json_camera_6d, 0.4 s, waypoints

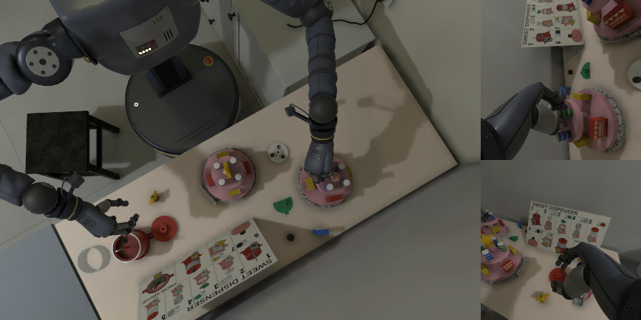R -301 139 990, 46 -14 88, 54 83 -15, 30, tips 15 24 124, 24 69 125, 7 69 125, -10 40 66, -21 39 59. L 241 30 1072, 48 36 80, 46 -88 13, 11, tips 15 -33 124, 24 -59 125, 6 -59 125, -10 -42 56, -22 -42 51. Camera 1201, 0 -13 -99
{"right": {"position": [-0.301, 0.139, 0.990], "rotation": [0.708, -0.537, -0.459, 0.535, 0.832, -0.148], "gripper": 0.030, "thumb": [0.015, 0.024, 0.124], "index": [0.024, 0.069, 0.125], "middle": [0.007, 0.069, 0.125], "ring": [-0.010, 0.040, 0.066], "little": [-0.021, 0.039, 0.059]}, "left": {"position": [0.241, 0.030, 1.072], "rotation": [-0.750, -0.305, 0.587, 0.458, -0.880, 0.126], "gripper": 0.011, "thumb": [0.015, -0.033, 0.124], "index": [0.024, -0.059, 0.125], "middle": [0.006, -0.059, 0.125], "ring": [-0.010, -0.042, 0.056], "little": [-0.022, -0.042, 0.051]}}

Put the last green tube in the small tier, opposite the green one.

{"right": {"position": [-0.301, 0.139, 0.990], "rotation": [0.708, -0.537, -0.458, 0.535, 0.832, -0.147], "gripper": 0.030, "thumb": [0.016, 0.024, 0.124], "index": [0.024, 0.069, 0.125], "middle": [0.007, 0.070, 0.125], "ring": [-0.010, 0.040, 0.066], "little": [-0.021, 0.039, 0.059]}, "left": {"position": [0.241, 0.030, 1.072], "rotation": [-0.750, -0.305, 0.587, 0.457, -0.880, 0.126], "gripper": 0.019, "thumb": [0.015, -0.029, 0.124], "index": [0.024, -0.063, 0.126], "middle": [0.006, -0.064, 0.125], "ring": [-0.011, -0.043, 0.056], "little": [-0.021, -0.041, 0.051]}}
